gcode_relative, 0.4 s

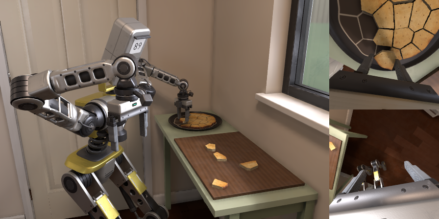R 358 -345 317, 0 0 -100, -13 -99 0, 110. L 104 559 52, 0 0 -100, 92 -40 0, 59. Base. Camera 815 -972 650, -46 84 -31, 88 48 -2

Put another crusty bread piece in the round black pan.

T2 G91 G1 X-43.6 Y28.2 Z-8.6 A-0.3 B-0.2 C0.2 S57.0
